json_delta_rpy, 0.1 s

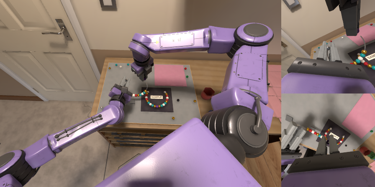R 456 -275 985, 5 -10 -99, 15 -98 11, 13. L 494 -193 972, 72 -68 -14, -63 -56 -54, 13. Base. Head -32 58. Camera 108 -37 1504, 44 -28 -85, -54 -84 0

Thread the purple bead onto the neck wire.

{"right": {"position": {"x": -2.0, "y": 0.2, "z": -2.6}, "grip": 0.00}, "left": {"grip": 0.00}}
